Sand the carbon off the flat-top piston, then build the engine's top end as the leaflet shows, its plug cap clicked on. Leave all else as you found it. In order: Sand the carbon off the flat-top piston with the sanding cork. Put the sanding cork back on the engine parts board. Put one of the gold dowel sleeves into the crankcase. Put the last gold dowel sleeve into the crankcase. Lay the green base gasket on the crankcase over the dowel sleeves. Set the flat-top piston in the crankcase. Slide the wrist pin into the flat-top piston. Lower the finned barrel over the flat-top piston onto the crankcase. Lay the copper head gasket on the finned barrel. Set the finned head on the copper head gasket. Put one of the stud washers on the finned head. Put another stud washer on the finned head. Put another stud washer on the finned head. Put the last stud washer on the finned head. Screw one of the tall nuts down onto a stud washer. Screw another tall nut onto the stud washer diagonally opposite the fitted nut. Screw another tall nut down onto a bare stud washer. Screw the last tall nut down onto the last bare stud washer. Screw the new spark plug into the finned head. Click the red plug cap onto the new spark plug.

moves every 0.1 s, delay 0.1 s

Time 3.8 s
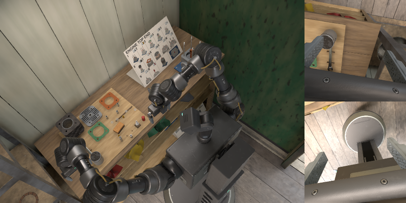C557 R486803425500600500574500567110e546724457 L386806353500600500426500433110e433735311

hold
R500499500 L500499500
R500496500e500496500 L500495500e500496500
R501491500e500491500 L500491500e500491500
R501486500e500486501 L501486500e500486499
R501482500e500482500 L501482500e500482499
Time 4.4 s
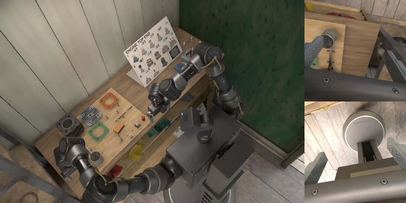C557 R486801425500600500574500567110e546720457 L385804353500600500426500433110e433732311

R500479500e500479500 L500478500e500479500
R500475500e501477498 L500475500e501476502
R500472500e502476497 L500473500e502475502
R500473500e502476498 L501474500e502476502
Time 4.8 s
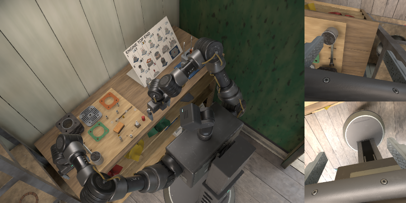C557 R486793425500600500574500567110e546714457 L385796353500600500426500433110e434725312

R500477500e500478500 L501477500e501478501
R500479500e500478500 L500478500e500478500
R500479500e500478500 L500478500e500478500
R500479500e500479501 L500479500e499479499
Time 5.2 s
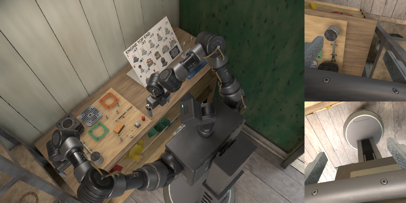C557 R486781425500600500574500567110e547702456 L386784353500600500426500433110e434713312

R500478500e500479501 L500478500e500479500
R501479500e500479501 L500479500e500479500
R500479500e500478500 L500479500e500479500
R500479500e500478500 L501479500e500478500
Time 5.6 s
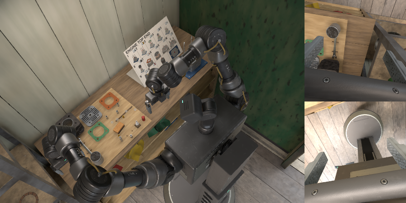C557 R487773425500600500574500567110e546693456 L385776353500600500426500433110e434704312

R500478500e500478500 L501478500e500478500
R501479500e500479501 L500479500e500479499
R501480500e499479501 L500480500e499480499
R500479500e500478500 L500478500e500478500
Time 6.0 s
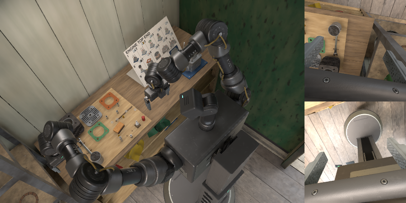C557 R487764425500600500574500567110e546685456 L386767353500600500426500433110e434696312

R500477500e500477499 L500477500e500477500
R500477500e500477500 L500477500e500477500
R500477500e500478500 L501477500e500478500
R500478500e500479500 L501478500e500478500
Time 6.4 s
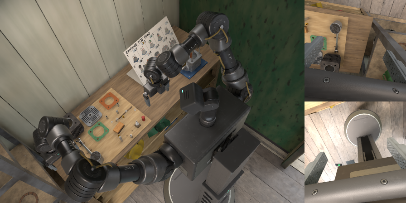C557 R486755425500600500574500567110e546675456 L385758353500600500426500433110e434686312

R500478500e500479500 L500478501e500478500
R501478500e500478500 L500478500e500478500
R501478501e500478500 L500478500e500478500
R500479501e500478501 L501479500e500479499
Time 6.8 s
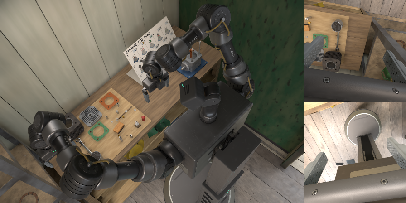C557 R486745425500600500574500567110e546666456 L385749353500600500426500433110e434677312

R500478500e500478500 L501478500e500478500
R500479500e499479500 L500479500e500479500
R500480500e499479501 L500479500e499479500
R500484500e498480502 L500483500e497481498
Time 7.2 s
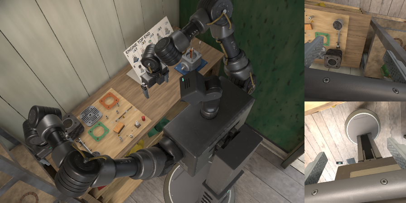C557 R486738425500600500574500567110e546659456 L386741353500600500426500433110e434671312

R501487500e498483502 L500487501e497484497
R501492500e499490502 L500492500e498491498
Le500496500
hold
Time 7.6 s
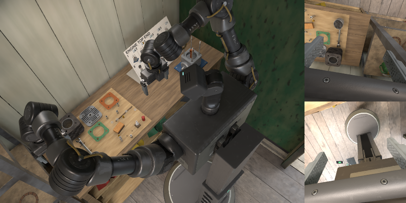C557 R487732425500600500574500567110e545653457 L386735353500600500426500433110e433664311

hold
R501508506500502500500
R503519512500505500500
R504534519500509500500
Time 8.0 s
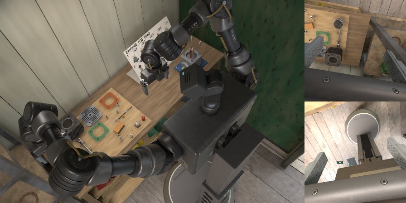C557 R487736427500600500576500565110e544654460 L386735353500600500426500433110e433664311

R506546523500511500500
R508557524500513500500
R509561522500513500500
R510563518500513500500e479530527
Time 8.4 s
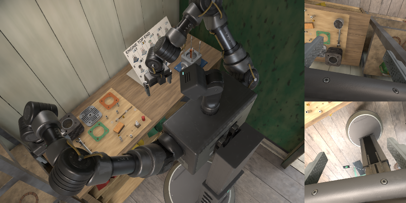C557 R489758436500600500586500550110e537664473 L385735353500600500426500433110e433664311

R511564515500513500500e477533524
R512565512500513500500e475537522
R512565510500513501500e473541520
R513565508500513501500e472544516
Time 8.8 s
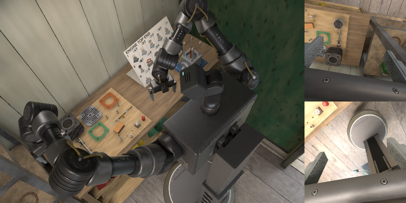C557 R494785442500600500594500534110e527679482 L386735353500600500426500433110e433664311

R515565506500513500500e472548514
R516566504500513500500e473553512
R516565502500512500500e475556510
R518565501500512500500e478559508
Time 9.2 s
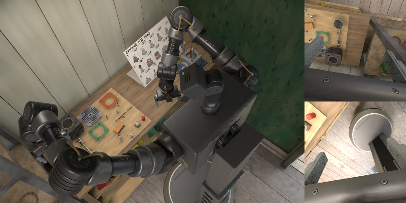C557 R500812444500600500599500516110e515701487 L385735353500600500426500433110e433664311

R519564500500512501500
R519563499501512501500e491574513
R520564499501512500500e498582514
R521564498500512500500e513590517
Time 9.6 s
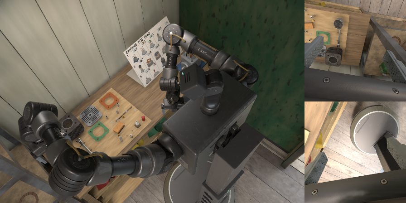C557 R507839444500600500600500499110e511730491 L385735353500600500426500433110e433664311

R523563498500512500500e525591517
R525563496500512500500e534590512
R526562497500512501500e540581506
R527562496500512501500e544573502
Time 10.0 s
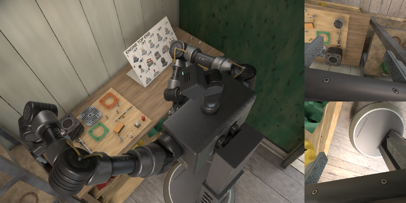C557 R516862443501600500599499484110e519758496 L385735353500600500426500433110e433664311

R528561496500513500500e551569498
R529560496500513500500e551559495
R530559496500513501500e554552492
R532559496500513501500e555546489
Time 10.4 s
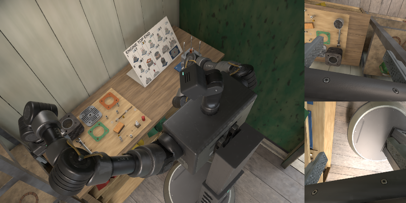C557 R529890442500600500593500464110e544792496 L385735353500600500426500433110e433664311

R535559496500514500500
R536556497500514501500e551534485
R537555498500514501500e549530483
R540553499500515501500
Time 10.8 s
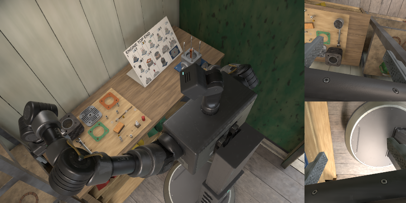C557 R544914441501600500584499446110e565807490 L386735353500600500426500433110e433664311

R542552500500515501500
R545549501500516501500
R546545502500516502500
R551541504500518501500e543517474
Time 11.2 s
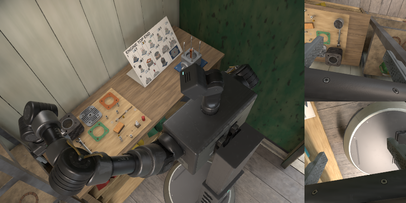C557 R563935442501600500570500429110e578815481 L385735353500600500426500433110e433664311

R553536507500518501500e544514474
R551527509500517501500
R544519510500514501500
R533511508500511500500
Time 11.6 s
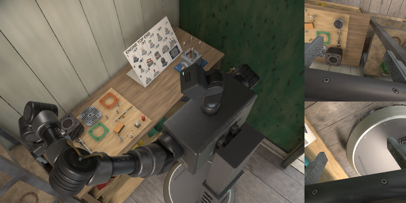C557 R583947446500600500552500414110e594820473 L386735353500600500426500433110e433664311

R522505506500507500500
R510501503500504500500
hold
R500500501
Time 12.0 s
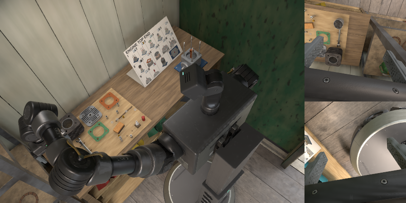C557 R589948448500600500546500411110e598820472 L386735353500600500426500433110e433664311

hold
R500500500
B500500498
B500500493
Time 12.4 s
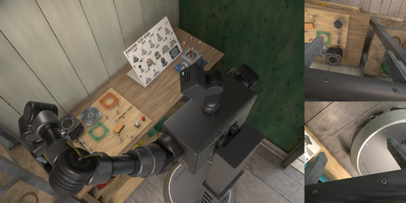C557 R589948448500600500546500411110e598820472 L386735353500600500426500433110e433664311

B500500485
B500500476
L501500502 B500500468
B500500460
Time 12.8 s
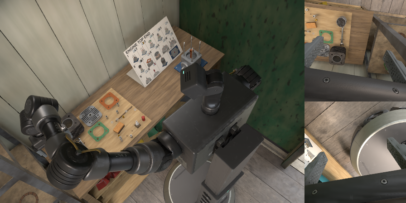C557 R594948445500600500540500408110e604820469 L385735363500600500422500438110e429664319

L500500502 B500500453
R501500500 B500500447
B500500440
L501499501 B500500434
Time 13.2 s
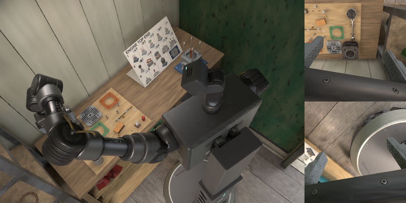C557 R604948437500600500525500403110e618820459 L385735389500600500413500450110e422664338

B500500430
B500500426
B500500421
B500500419
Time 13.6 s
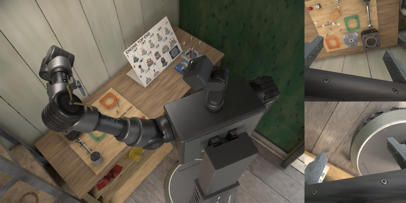C557 R616948423500600500504500400110e634820442 L392735424500600500404500470110e418664365

R500500499 B500500417
L501500500 B500500414
B500500415
B500500414
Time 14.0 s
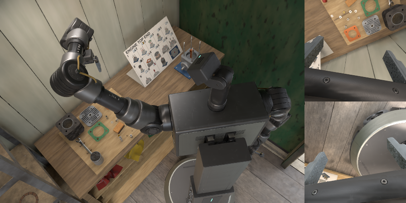C557 R626948404500600500479500402110e648820418 L409735460500600500400500495110e419664398

L500500500 B500500415
B500500417
B500500419
B500500423
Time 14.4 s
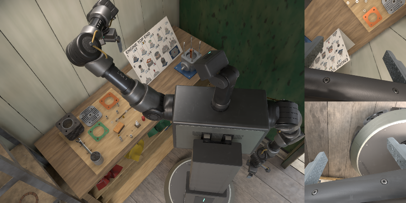C557 R631948387500600500459500409110e655820398 L431735488500600500401500516110e426664421

B500500427
B500500433
L499499499 B500500438
B500500445
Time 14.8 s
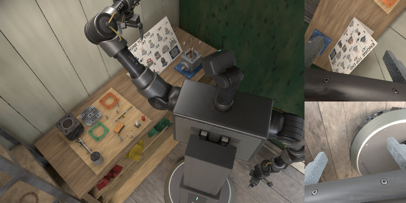C557 R632948367500600500439500421110e657820370 L461735512500600500408500539110e443664451

B500500451
R500500501 B500500457
L499500499 B500500465
B500500473
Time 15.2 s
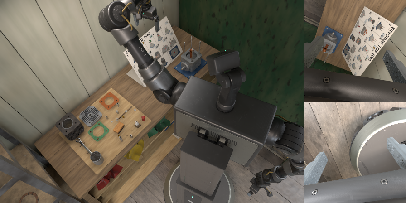C557 R630948356500600500429500430110e656820355 L479735522500600500414500550110e453664464

B500500481
L498500500 B500500489
L498500500 B502500496
B510500500
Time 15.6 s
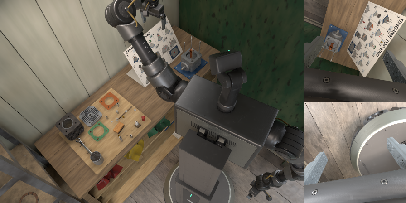C557 R630948353500600500426500432110e655820351 L484735524500600500416500554110e457664467

B523500501
B537500501
B548500501
B557500501
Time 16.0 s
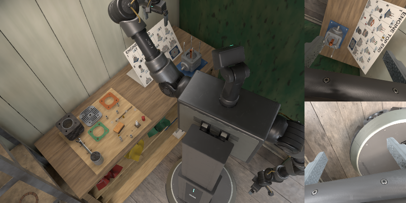C557 R635948362500600500426501432110e660820359 L489735532500600500416500554110e461664474

B562500501
B563500501
B561500501
B557500501
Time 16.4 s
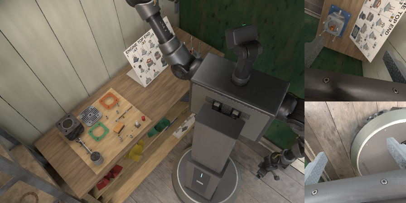C557 R651948388500600500427500432110e677820386 L505735558500600500415500553110e478664501

R500500500 B548500501
B539500501
B525500501
B511500501
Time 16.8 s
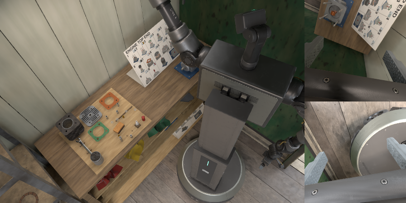C557 R661948403500600499427499432110e686820401 L515736573500600499415500553110e487664515

L496498494 B502500503
B499500510
B499500519
B500500527
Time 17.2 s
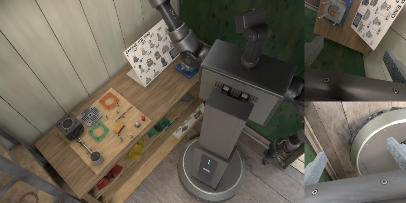C557 R661948404500600500429500430110e687820404 L510735570500600500414500551110e484664512

R501500502 L500502503 B500500535
B500500542
B500500549
B500500556
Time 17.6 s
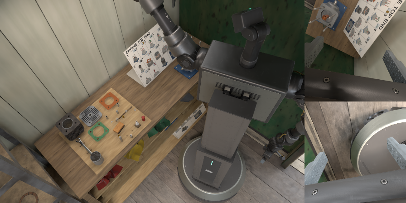C557 R663948414500600500436500423110e688820413 L496735563500600500409500542110e477664505

L499499498 B500500563
B500500568
R500500501 B500500572
L499500500 B500500575
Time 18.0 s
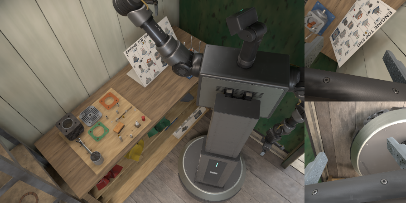C557 R663948429500600500452500412110e688820433 L470735545500600500403500524110e464664485

B500500580
B500500582
B500500585
B500500586
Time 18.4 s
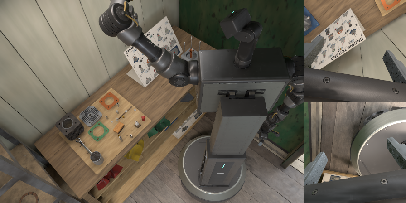C557 R659948449500600500473500404110e683820458 L445735516500600500400500501110e453664457

B500500586
B500500584
B500500584
B500500582
